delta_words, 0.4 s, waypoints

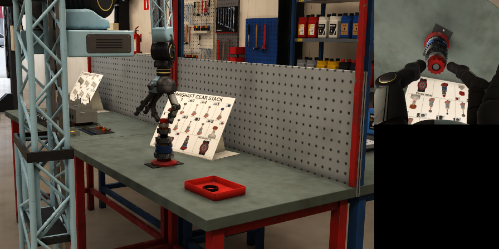R -96 342 2135, 0 100 -1, -81 1 58, 43, tips 0 -35 176, 30 125 157, 0 32 177, -30 125 156. Camera 544, 0 17 99, 100 -1 0

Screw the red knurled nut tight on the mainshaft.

R right 0 ccw 48 close 8t500504500i500500500m500496500r500500500
